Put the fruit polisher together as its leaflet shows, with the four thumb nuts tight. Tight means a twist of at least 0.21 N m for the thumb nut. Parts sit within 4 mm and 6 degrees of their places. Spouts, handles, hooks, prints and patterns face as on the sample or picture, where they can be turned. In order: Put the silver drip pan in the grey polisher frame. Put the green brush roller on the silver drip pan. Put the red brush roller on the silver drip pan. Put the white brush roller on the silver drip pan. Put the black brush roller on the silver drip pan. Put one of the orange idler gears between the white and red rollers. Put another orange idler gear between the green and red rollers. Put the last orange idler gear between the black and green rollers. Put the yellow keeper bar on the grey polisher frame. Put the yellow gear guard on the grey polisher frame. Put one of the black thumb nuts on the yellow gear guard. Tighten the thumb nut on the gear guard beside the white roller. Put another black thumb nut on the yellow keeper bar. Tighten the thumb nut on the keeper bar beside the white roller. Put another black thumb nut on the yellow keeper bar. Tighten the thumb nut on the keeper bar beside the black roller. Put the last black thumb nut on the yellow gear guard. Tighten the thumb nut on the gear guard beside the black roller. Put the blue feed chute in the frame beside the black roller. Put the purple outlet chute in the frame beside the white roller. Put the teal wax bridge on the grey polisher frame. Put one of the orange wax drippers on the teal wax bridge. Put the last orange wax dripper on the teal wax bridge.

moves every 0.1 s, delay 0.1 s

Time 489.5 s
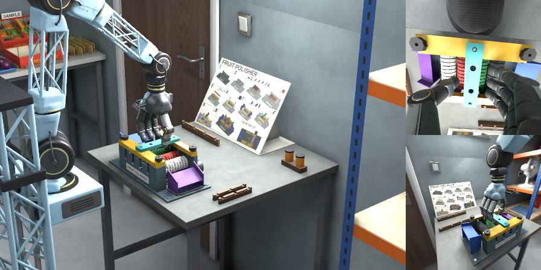C524 R459739797500600500436500577061t500457676i530541678m500541678r470541679e390599738

Rt500459501i500563489m500537501r500563489
Rt500464497i500556481m500532497r500556481
Rt500479496i500535483m500522495
Rt500488497i500517489m500513497r500516489
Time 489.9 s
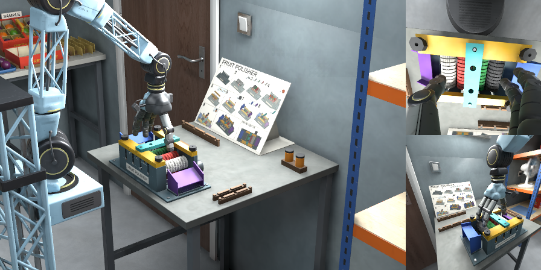C524 R459739797500600500436500577134t500420680i530603672m500578681r470604672e390599738

Rt500491497i500510493r500511491
Rt500495498i500507494
R500496500t500501499m500496500
R500490500t500506500m500492500
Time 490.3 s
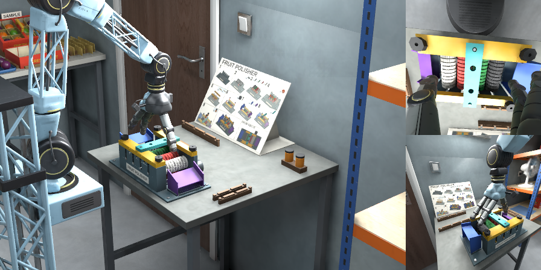C524 R459739797500600500436500577152t500407676i530623659m500591678r470623658e390599738

R502483500500501500500t500509500m500490500
R506477500500504500500t500510500m500490500
R515480500500507500500t500510500m500490500
R529492501500508500500t500509499m500489499
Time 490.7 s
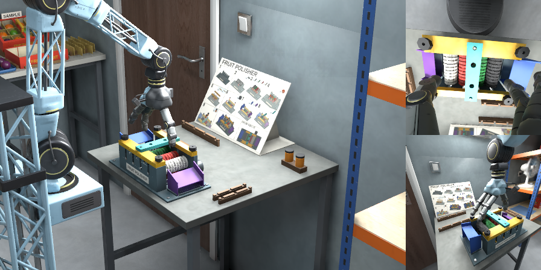C524 R460733797500600500438500578139t500417676i530624657m500580679r470624657e386599737

R543505501500510500500t500507499m500489499
R555512502500511500500t500506500m500490500
R561513502500512500500t500506500m500490500
R565514502500512499500t500507500m500489500
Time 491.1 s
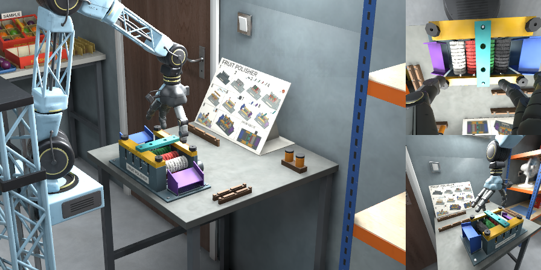C524 R476732798499600500449500586117t500426676i530624657m500566678r470624657e398600740

R566515502500513499500t500509500m500489500
R565514502500513499500t500509500m500489500
R565515503500513499500t500509500m500488498
R565514503500512498500t500509499m500488492
